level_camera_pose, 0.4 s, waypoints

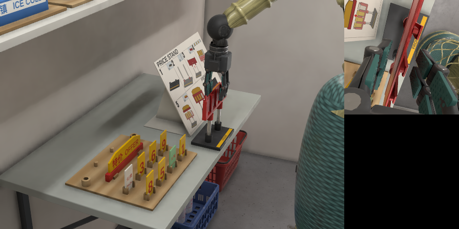R 165 682 1545, 0 100 0, 92 0 -40, 40. Base. Camera 866, 1 45 89, 100 -2 0
R541671636500600500592500460040 B500500500

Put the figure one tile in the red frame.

R541669636500600500592500460040
